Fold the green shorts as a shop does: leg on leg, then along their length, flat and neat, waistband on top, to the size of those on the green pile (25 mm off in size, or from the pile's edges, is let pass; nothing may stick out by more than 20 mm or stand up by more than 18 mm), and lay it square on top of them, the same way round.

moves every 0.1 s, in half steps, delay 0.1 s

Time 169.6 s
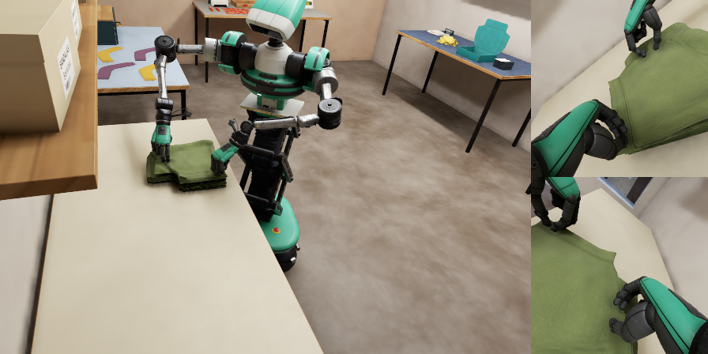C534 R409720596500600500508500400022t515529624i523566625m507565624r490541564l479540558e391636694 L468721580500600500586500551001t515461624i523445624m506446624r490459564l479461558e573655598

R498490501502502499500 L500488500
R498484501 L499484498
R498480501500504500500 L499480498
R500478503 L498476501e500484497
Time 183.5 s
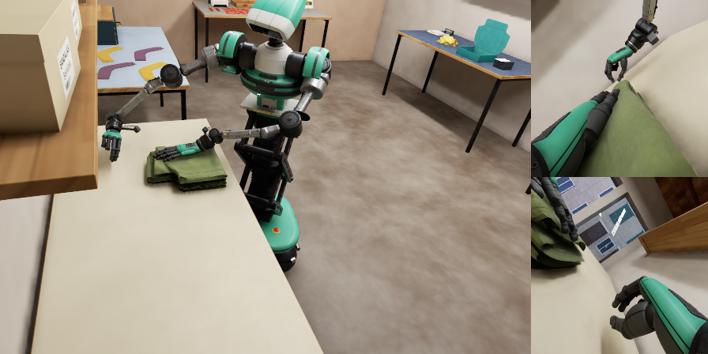C534 R353725594498571430539435434012t515533624i523561625m507561625r490540566l479539560e400663681 L417736609462592487587540529030t556396574i527356596m504346601r482354596l460377585e539680617

Lt501500500r501507508
L503514500i500502503
L504516502504502492500t499500500r502508508
L505516504504502489500i500501502m502504504l501500500
L507516502e496496501
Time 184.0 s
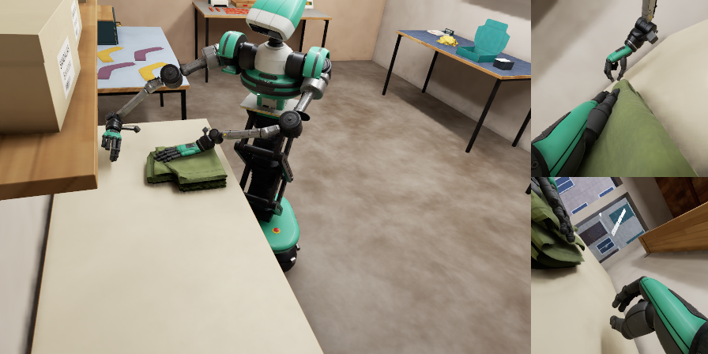C534 R353725594499571430539435434012t515533624i523561625m507561625r490540566l479539560e400663681 L417736609463592487587539529029t556396574i526356596m504348604r482357600l460377585e538679617

L508518504504500492500t500500501m502502502r501504504e498504504
L508520504504500489500i501503504l500501501e498504504
L508522504
Li501505505
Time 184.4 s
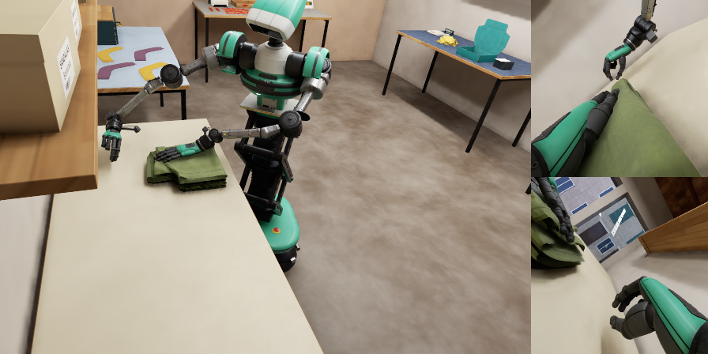C534 R353725594498571429539435434012t515533624i523561625m507561625r490540566l479539560e400663681 L418736610465593488588537529030t556396574i527355595m504347602r482355597l460376584e539680618

L507520502i500506506l500502502
Lr502506506
Li501506507l500502503
hold
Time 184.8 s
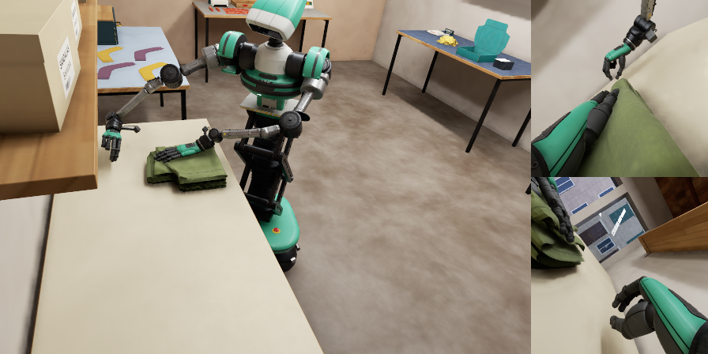C534 R353725594499571430539435434012t515533624i523561626m507561625r490540566l479539560e400663681 L418736610465593489588536530030t556396574i526355594m504346601r482355597l460377584e539680618

Li501506508r502506507
Li501507508
Lt500501502
Li501508508
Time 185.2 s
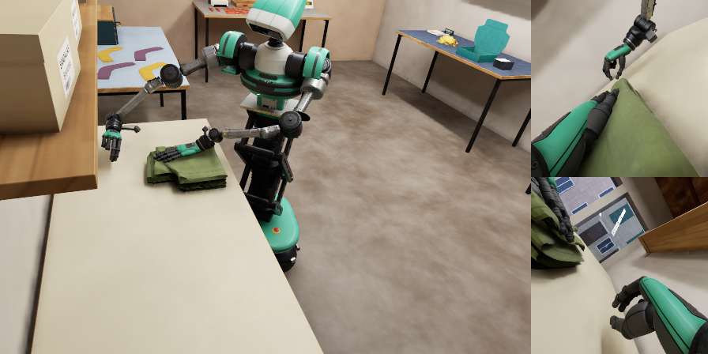C534 R353725594498571429539435434012t515533624i523561625m507561625r490540566l479539560e400663681 L418736610465593488588537530030t555396574i527355595m505346602r482355597l460377585e539680618

L507518502
L507510502t502501501m501503504
L505502504i501508508m501503504l500502501
L505494504r501505505
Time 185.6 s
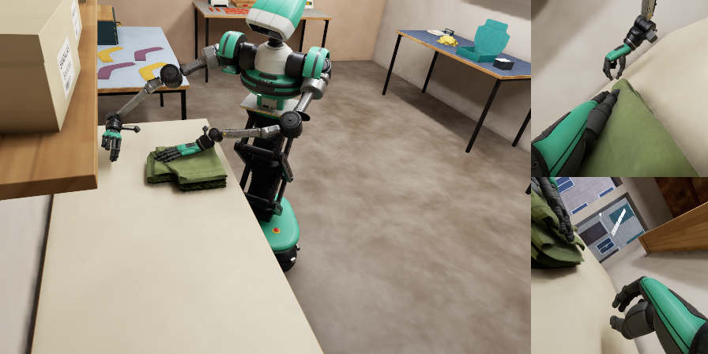C534 R353725594498571430539435434012t515533624i523561625m507561625r490540566l479539560e400663681 L418736610466593489588536530030t556396575i527356596m505347603r483356598l460377585e539680617

L504486502502500496500t501501500
L501480502t499500500i500505505m500501501r500502502
L498474501t498499499i500502503m499499498l500499500
L497472500i499500500m499497497r499499499
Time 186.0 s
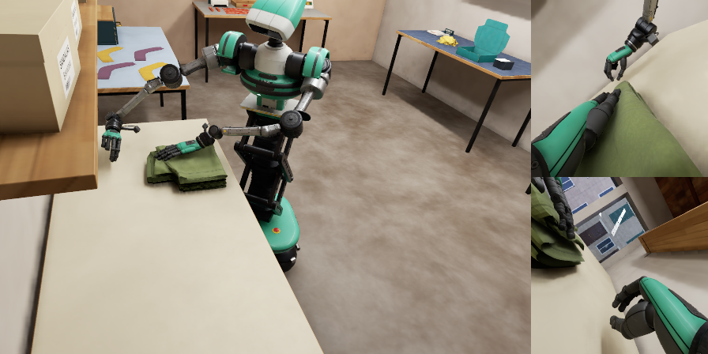C534 R353725594499571430539435434012t515533624i523561626m507561625r490540566l479539560e400663681 L418733610467594489589535530027t557397575i528361601m506350606r484359602l460379586e539678616

L499470498i499496497m499497496r499496496l500499499
L500470497i499495495
L503468490i500496495m500498498r499497497
L507468480500498497500m500497497r500499498
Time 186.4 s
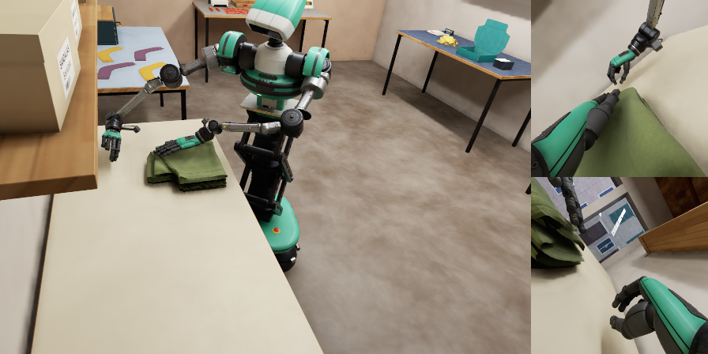C534 R353725594499571430539435434012t515533624i523561625m507561625r490540566l479539560e400662681 L418728610468594489589534530028t556396574i527360601m504347603r483357600l460378586e540675614

L511474472502496496500i500501500e505472481
L513480468502496496500i500501500m500498497
L511490469500496497500i500497496m500499499
L511498472502496499500m500501501
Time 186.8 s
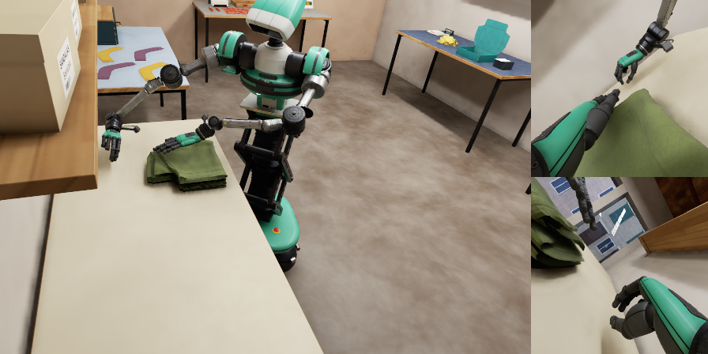C534 R353725594498571430539435434012t515533624i523561625m507561625r490540566l479539560e400663680 L420721604470595489589531532028t556396574i526361603m504346601r483355597l460377585e541670610

L509500473500496500500
L508500474500496500500m500501500
L506500478500496500500m500501500
L505502481
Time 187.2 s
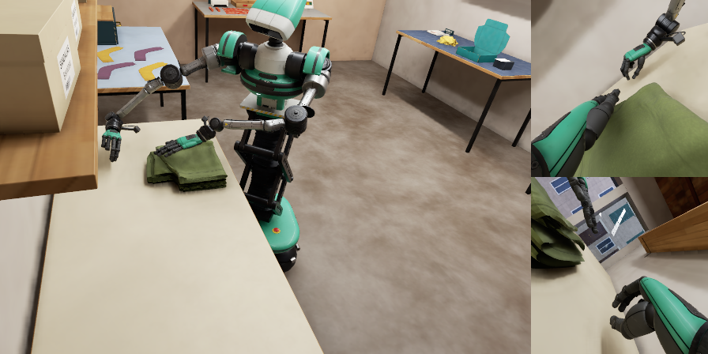C534 R353725594499571430539435434012t515533624i523561625m507561625r490540566l479539560e400663680 L422721599471595489589531535028t556396574i526360601m504347602r483355597l460377585e542670609

L505504486
Lm500499500
hold
hold
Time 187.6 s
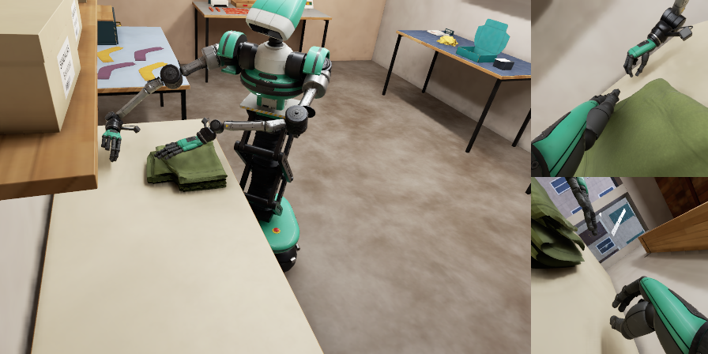C534 R353725594499571430539435434012t515533624i523561625m507561625r490540566l479539560e400663680 L423722595471595489588531536028t556396574i526360601m504347602r483355597l460377585e543669608

L500508500
L500516500498500501500
L500522500
L500526500
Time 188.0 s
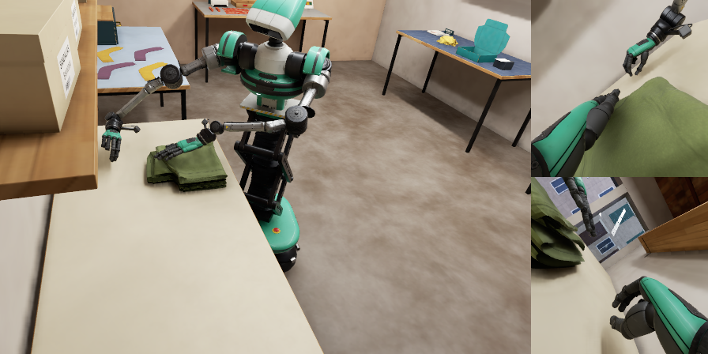C534 R353725594499571430539435434012t515533624i523561626m507561625r490540566l479539560e400663680 L423723595471595488588531536029t556396574i526360601m504346602r483355597l460377585e543670609

L500530500
L497530500500500503500
L499530498
L502528499
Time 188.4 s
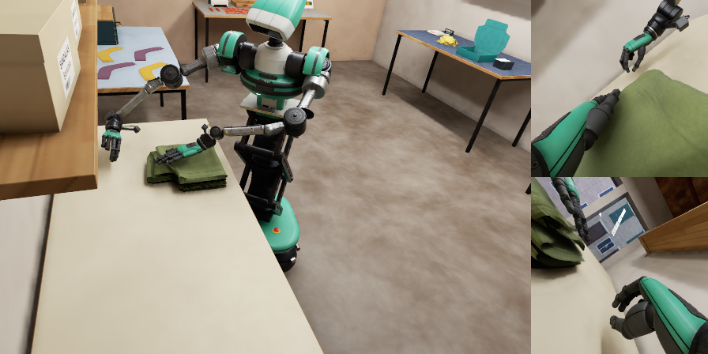C534 R353725594499571430539435434012t515533624i523561626m507561625r490540566l479539560e400663680 L423729595470595488588532536029t556396574i526360601m504346602r483355597l460377585e542674611

L503524500
L501524502i501497496
L501520502500500497500i501497495
L503518500i501500499
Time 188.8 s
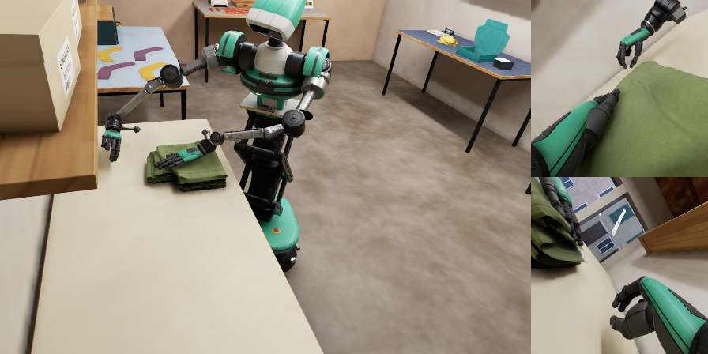C534 R353725594499571430539435434012t515533624i523561625m507561625r490540566l479539560e400663680 L422735595469594488587533536029t556396574i526358599m504346602r483355597l460377585e541676614

L503518500i501500498r500500501
L500520500i501500498
Li501500497m500501501
L503516500502500493500m500502501r500502503
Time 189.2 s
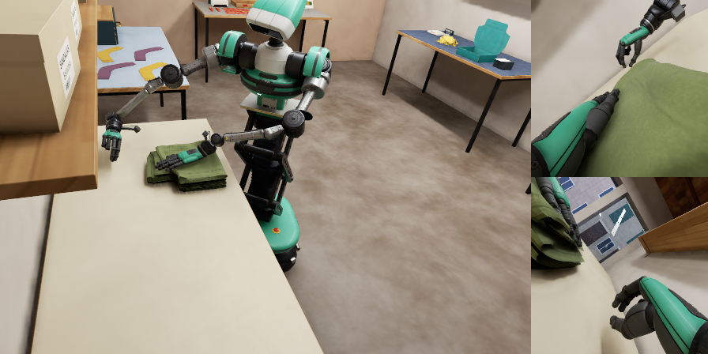C534 R353725594498571429539435434012t515533624i523561625m507561625r490540566l479539560e400663680 L422736595468594487587534536031t555396574i526355596m504345601r482353595l460377585e541677615

Li502501498r500503504
Lt501501502i501501500m500503503r500504504
Li501503502m500504504r500505505
Li501502503m500504505r500505505
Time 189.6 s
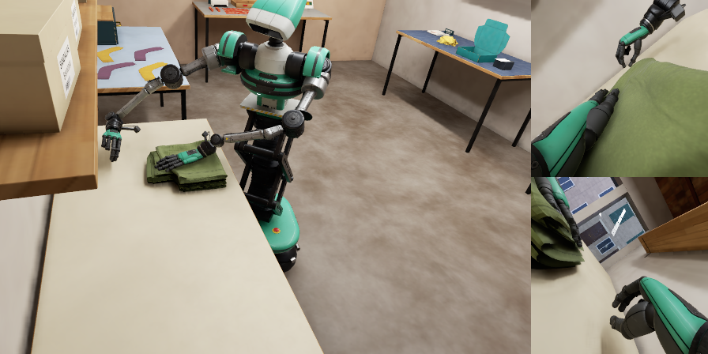C534 R353725594498571430539435434012t515533624i523561625m507561625r490540566l479539560e400663680 L422737595469594488587534536031t555396573i527355592m504345599r482352595l460377585e541677615

Lr500505504
Li500502503m500504505r500504504
Lt501501501i500502503m501504505r500504503
L503514500i500502504r501504502
L503508500i500503505e494486492
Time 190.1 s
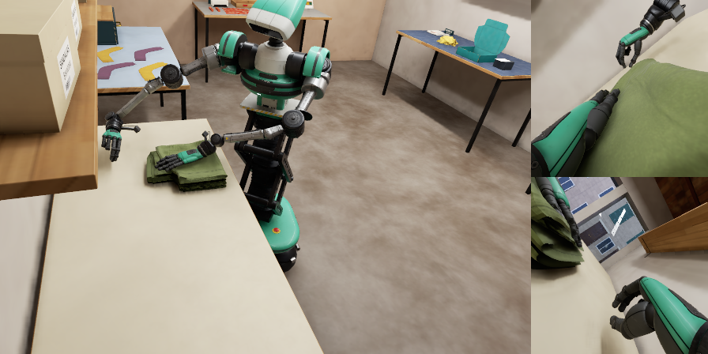C534 R353725594498571429539435434012t515533624i523561625m507561625r490540566l479539560e400663680 L422736595468594487587534535030t555396574i527356595m504346601r482354597l460377585e541677615

L503502500r500503501
L503494500i499502503r500502501
L503486500
L502480499r500501501
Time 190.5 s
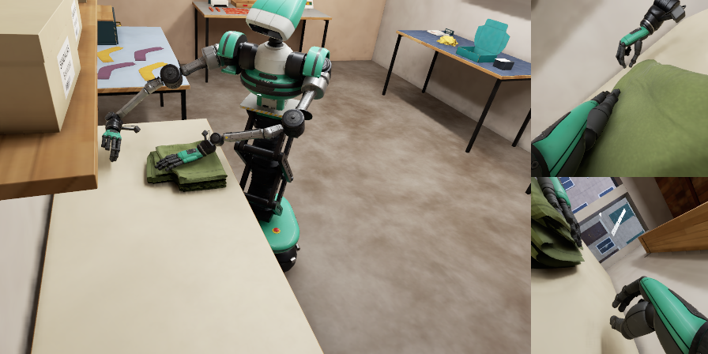C534 R353725594499571430539435434012t515533624i523561625m507561625r490540566l479539560e400663681 L422735595469594488587533536029t556396575i527357597m504347603r482356596l460377585e541676613

L502476499m500500501r500500501
L500472500t499499499i500499499m500498498r500499500
L502472499m500498497
L502474499i500499498m500497496r500499500
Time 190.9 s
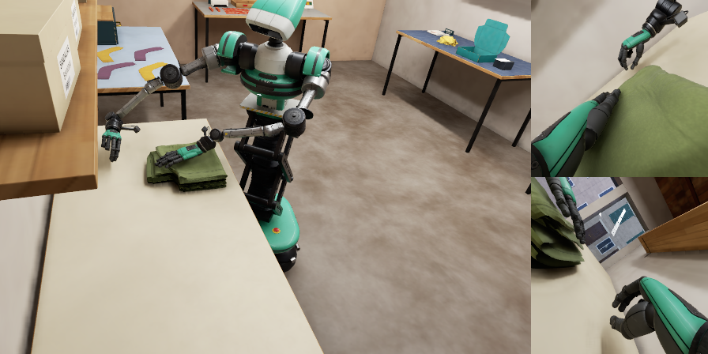C534 R353725594499571430539435434012t515533624i523561626m507561625r490540566l479539560e400663681 L423731595471595488588531536029t556397575i527358599m505348605r483356597l460377585e541673611

L503474498m499497496r500500501
L511474492500498500500
L522474483500496500500
L535476476500496500500e534486479
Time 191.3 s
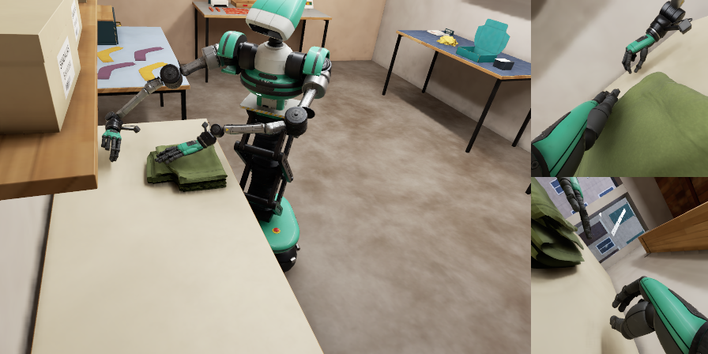C534 R353725594499571430539435434012t515533624i523561625m507561625r490540566l479539560e400663681 L424725594471595488588531536028t555396574i527357597m504349605r482355598l460377585e543671609

L545478473500496500500r500500499e540484477
L547484472500494500500
L545490473500494500500
L541498478502494499500r500499500
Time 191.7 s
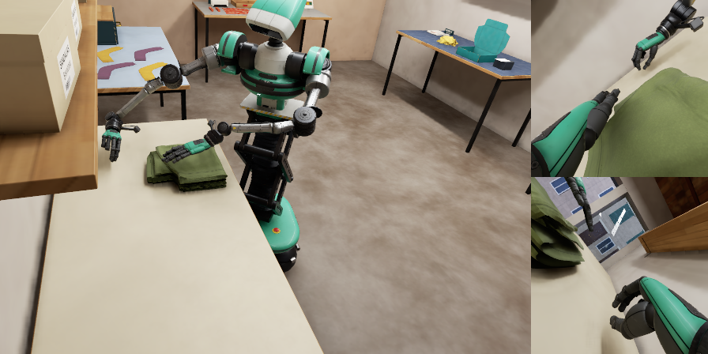C534 R353725594499571430539435434012t515533624i523561625m507561625r490540566l479539560e400663680 L431721589472595487587531539028t555396574i527357597m504349606r483356598l460377585e552669605

L539502483502494499500
L536504485500494500500
L535504486500494500500
L533506487500494500500
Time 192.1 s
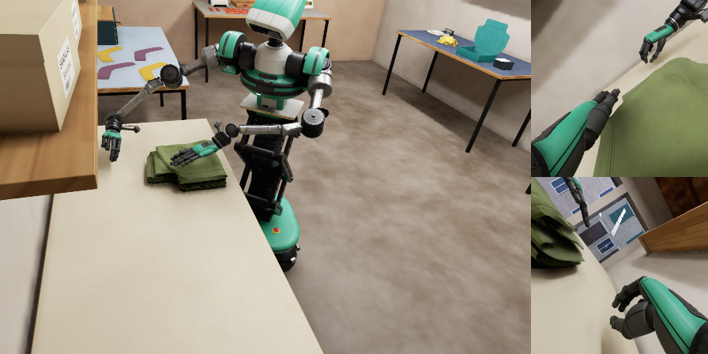C534 R353725594499571430539435434012t515533624i523561626m507561625r490540566l479539560e400663680 L441721584472595486584531544028t555396574i527357597m504349606r482355597l460377585e560670604

L533508490500494500500
L527508492499494498500
L521506494
L512504496500498500500e510496497
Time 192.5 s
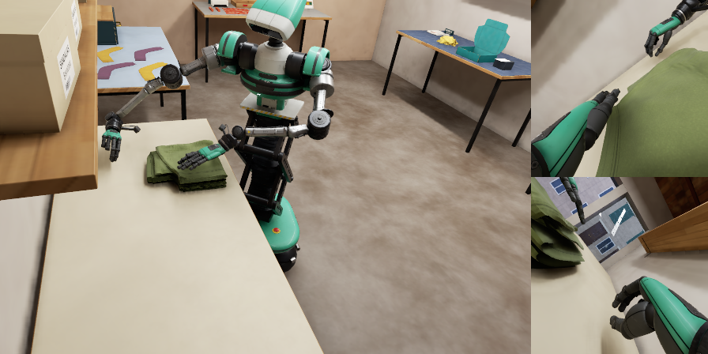C534 R353725594499571430539435434012t515533624i523561625m507561625r490540566l479539560e400663680 L448722581473595484582531548028t555396574i527357597m504349606r482355597l460377585e566671604

hold
hold
hold
hold
L500506500498502501500
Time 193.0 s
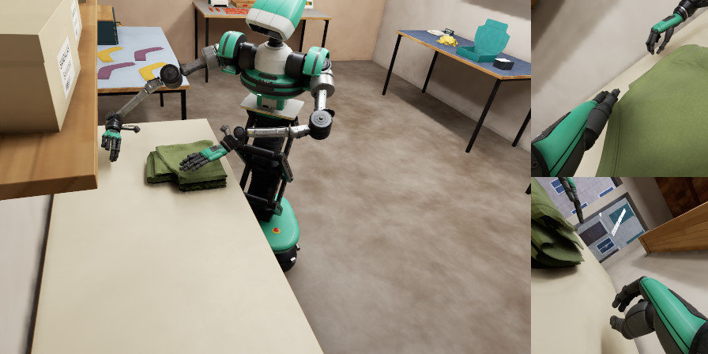C534 R353725594499571430539435434012t515533624i523561626m507561625r490540566l479539560e400663681 L449723581473595484582531548028t555396574i527357597m504349606r482355598l460377585e567671604

L499516498
L499524496500502503500
L499526496500502503500
L499528496497504502500
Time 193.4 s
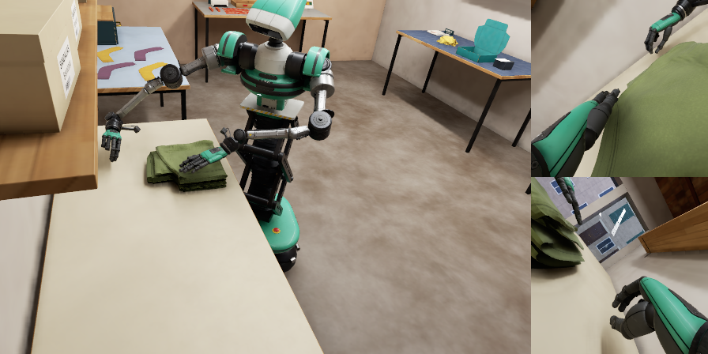C534 R353725594499571430539435434012t515533624i523561625m507561625r490540566l479539560e400663681 L449726580472595484582532547028t555396574i527357597m504349606r482355598l460377585e567672605

L499528498
L500530497
L500528497501500502500
L502524499
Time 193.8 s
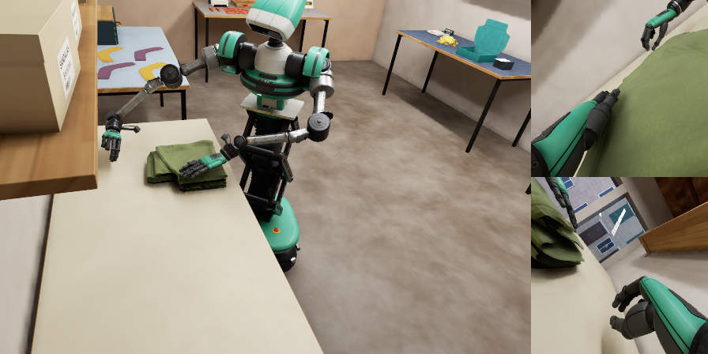C534 R353725594499571430539435434012t515533624i523561625m507561625r490540566l479539560e400663681 L449731580471594483583534545028t555396574i527357597m504349606r482355598l460377585e566675607

L503522500
L501522502500500497500m500497496
L503522500502500493500
L503522500i500500501m501498497
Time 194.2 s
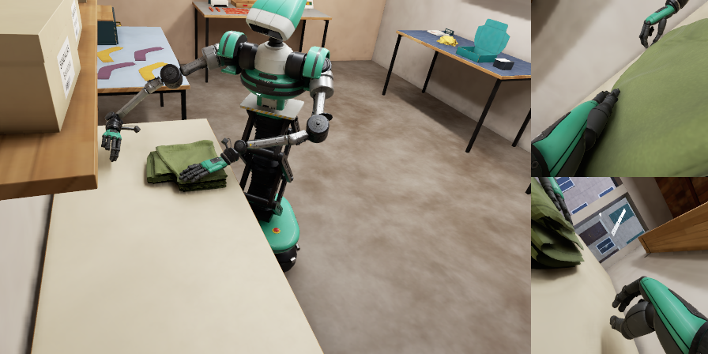C534 R353725594498571430539435434012t515533624i523561626m507561625r490540566l479539560e400663681 L449736579469594483582535545030t555396574i527357596m504346602r482355597l460377585e565678608

L503522500505500494500
Li500503504m501501499
Lt500501501i500504505m501502501r500502502
Li500505506m501502501
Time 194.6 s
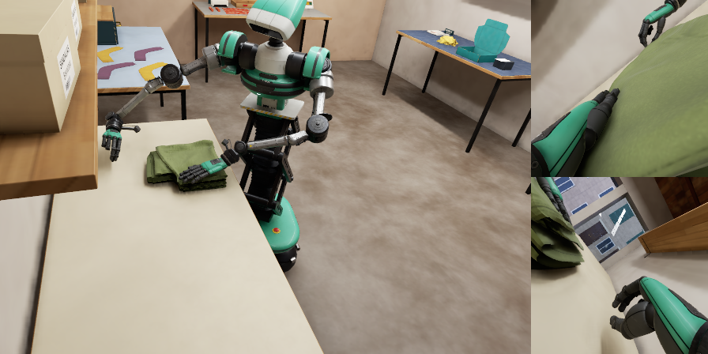C534 R353725594498571429539435434012t515533624i523561625m507561625r490540566l479539560e400663681 L449737579469594484582535545033t555395574i527353593m504343597r482354596l460377585e565678609

Li500505506m501502500
Li500506507m501501499r500503502
Li500506508
Lt501501502i500507508m501503502r500502502
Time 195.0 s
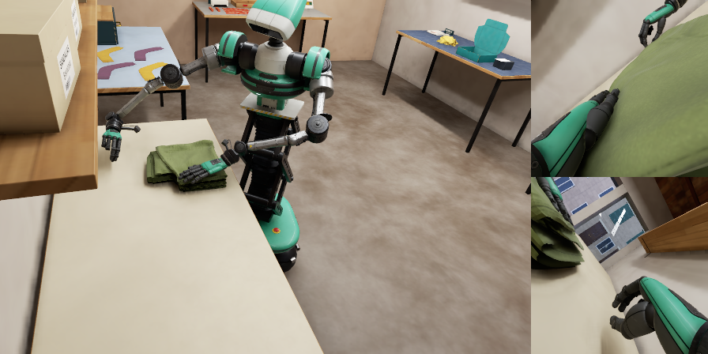C534 R353725594498571429539435434012t515533624i523561626m507561625r490540566l479539560e400663681 L449737579469594484582535545033t555396574i527354593m504342596r482354596l460377585e565678609

Li500508509m501505505r501502503
L503514500503500490500i500507508m500507508
Li500509510m500505507
Lt501501501i500509510m500505507
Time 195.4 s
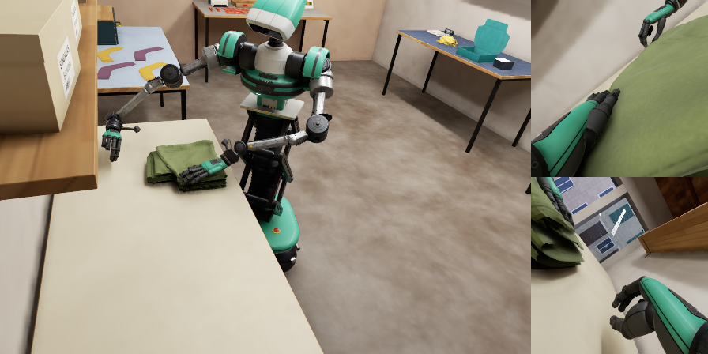C534 R353725594498571429539435434012t515533624i523561625m507561625r490540566l479539560e400663681 L449737579469594484583535545032t556396574i527354594m505344596r482355597l460377585e565678608

L504518502i500510510m500505507
Li500510510m500504506
Lt500501501i500510511m500505507
Li500510511m500506508r501501501
Li500511511m500507509
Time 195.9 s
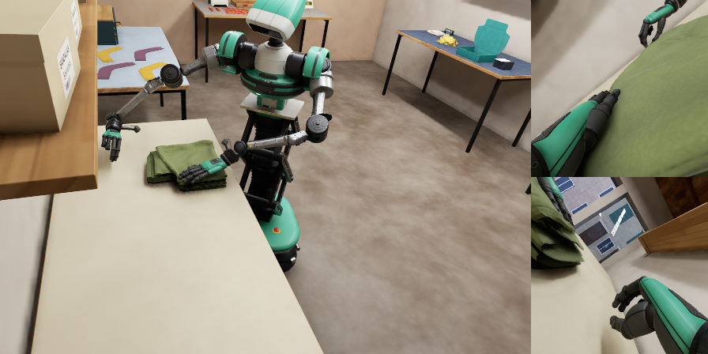C534 R353725594498571429539435434012t515533624i523561625m507561625r490540566l479539560e400663681 L449737579469594484582535544032t556396575i527355595m505344598r482356598l460377585e565678608

Li500511511m500507509
Lt501500500m500508509r501500501
Li500511511
Lm499509509
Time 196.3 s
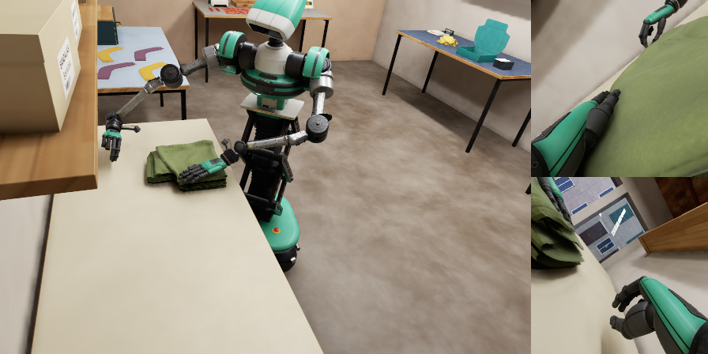C534 R353725594498571429539435434012t515533624i523561626m507561625r490540566l479539560e400663681 L449737579469594483582535544032t556397575i527356596m505345600r482356598l460377585e565678609

L504514502
L504506502i500512511m499509510r501500500
L505498504t501500499i500511511r501500499
L507490502t500500499e498476484
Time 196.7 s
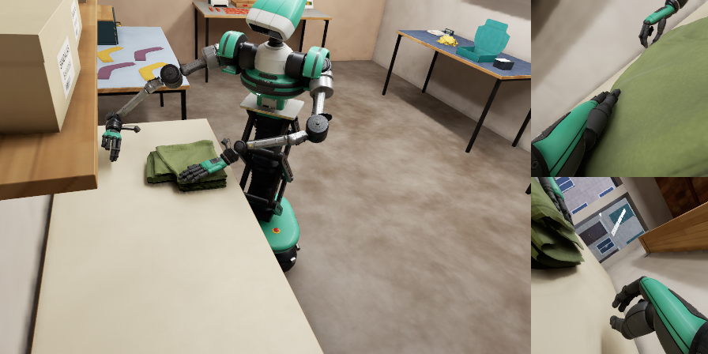C534 R353725594499571430539435434012t515533624i523561626m507561625r490540566l479539560e400663681 L448736579469594484583535545030t556396575i527357598m504346602r483355598l460377585e565677608

L506482501i500508508r499500499
L503474500t499500500i500506505
L503470500i500502502m500502501
L501466502i500498498m500498497
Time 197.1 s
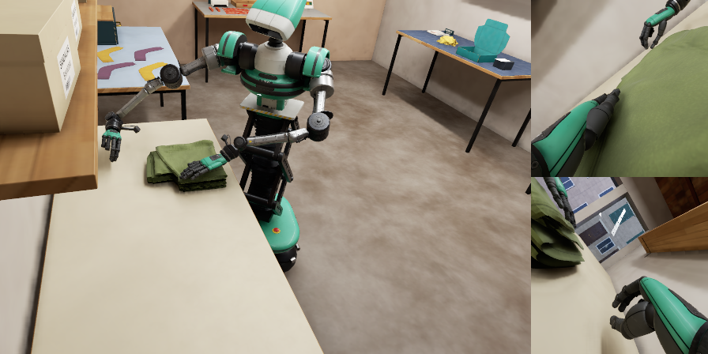C534 R353725594499571430539435434012t515533624i523561625m507561625r490540566l479539560e400663681 L449732579472595485583532545023t556396574i527365606m504353609r483356597l460377585e566674606

L503464500i500493493m500494494
L507466502502498499500i500492492m500494494
L512470503
L514472505502498499500i500497497
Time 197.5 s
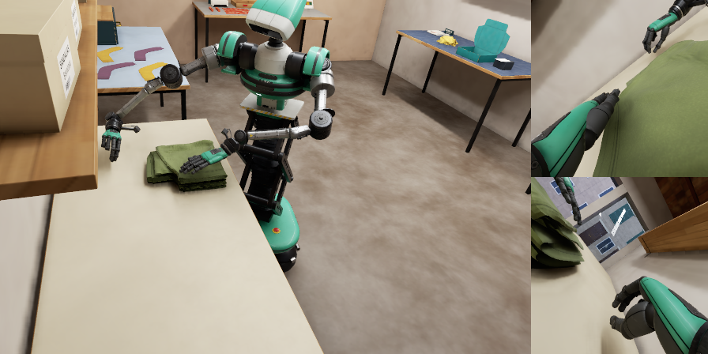C534 R353725594499571430539435434012t515533624i523561626m507561625r490540566l479539560e400663681 L450725580473595485584531546028t556396574i527360600m504348604r482356597l460377585e568670604

L514476505
L511482504
L507490502
hold
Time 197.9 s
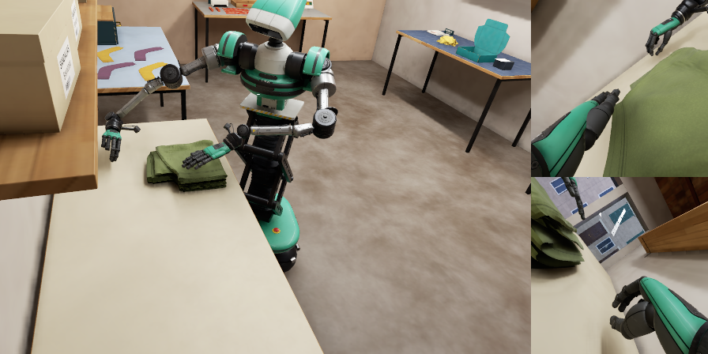C534 R353725594499571430539435434012t515533624i523561626m507561625r490540566l479539560e400663681 L453720581474595486583530547030t556396574i527357597m504347603r482356597l460377585e571668603

L500500500
hold
L498500501
L494500509e493496498
L490500520
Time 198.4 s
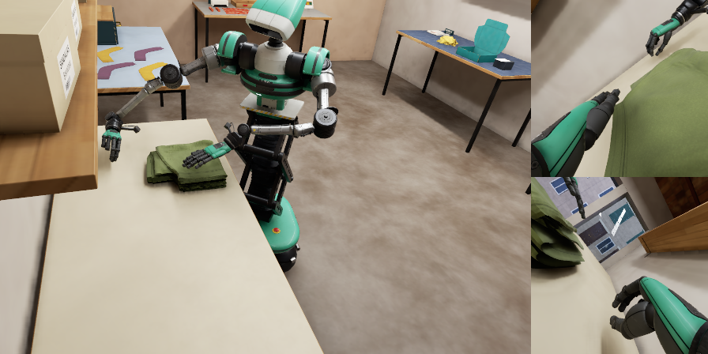C534 R353725594499571430539435434012t515533624i523561625m507561625r490540566l479539560e400663681 L453719581474595486583530547030t556396574i527357597m504347603r482356597l460377585e571668603

L487500525498502501500
L486502528
L483500531498504504500
L481500535498504504500
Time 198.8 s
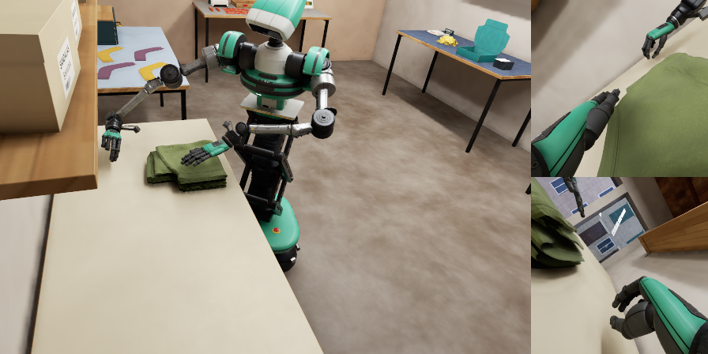C534 R353725594499571430539435434012t515533624i523561626m507561625r490540566l479539560e400663681 L451720586473595485584530546030t556396574i527357597m504347603r482356597l460377585e569669603

L479502536500504503500
L479502536500504503500
L479502539498504504500
L479502541497504502500
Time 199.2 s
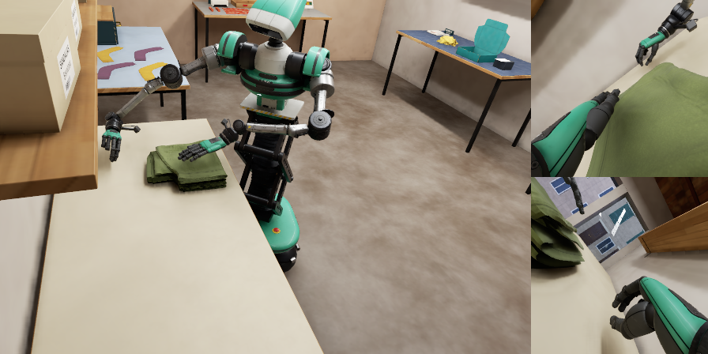C534 R353725594499571430539435434012t515533624i523561626m507561625r490540566l479539560e400663681 L446720593470594485584533543030t556396574i527357597m504347603r482356597l460377585e566672605

L477502543498504504500
L477504543498504504500
L479504541498504504500e482512509
L477506543498504504500
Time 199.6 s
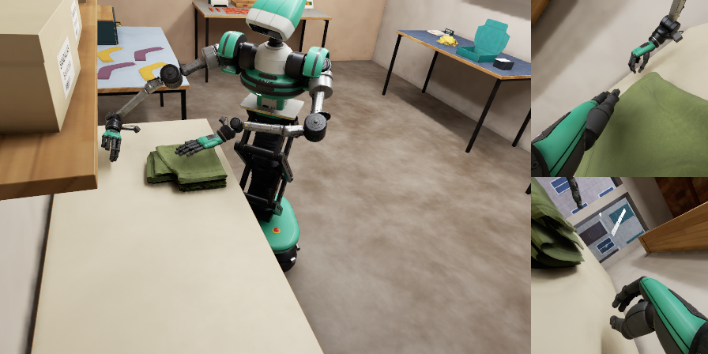C534 R353725594499571430539435434012t515533624i523561626m507561625r490540566l479539560e400663681 L441720602467593485584536540030t556396574i527357597m504347603r482356597l460377585e563676607

L477508543498506504500
L478510547498506504500
L476514548496506505500
L475516547496506505500
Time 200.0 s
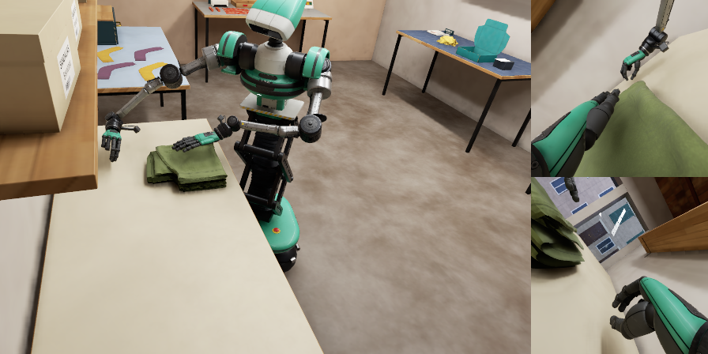C534 R353725594499571430539435434012t515533624i523561626m507561625r490540566l479539560e400663681 L436722612464592485585539536030t556396574i527357597m504347603r482356597l460377585e558680610

L478518544499504506500
L482518536499504506500
L486518528
L490520520498502501500
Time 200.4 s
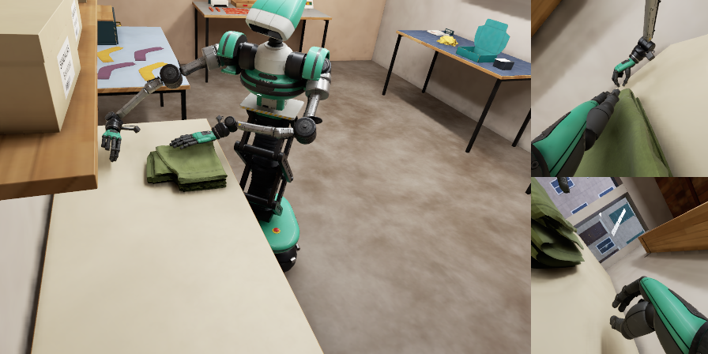C534 R353725594499571430539435434012t515533624i523561625m507561625r490540566l479539560e400663681 L431725621460590485584543532030t556396574i527357597m504347603r482356597l460377585e555685616

L494518512
L499518506e498502504
L501516502
L501516502
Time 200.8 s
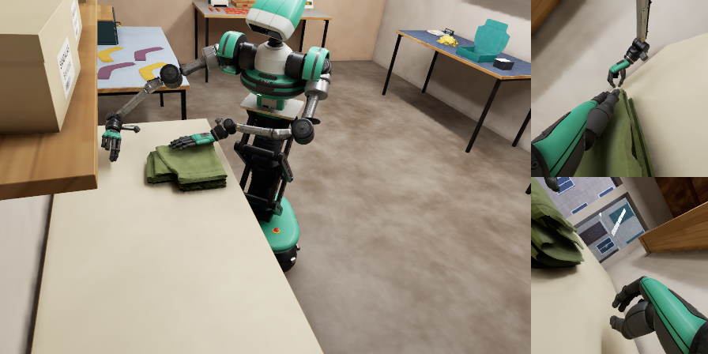C534 R353725594498571430539435434012t515533624i523561625m507561625r490540566l479539560e400663681 L430730624459590484584544531030t556396574i527357597m504347603r482356597l460377585e553687618

L500516503
L500516503
L500516503
L500514500
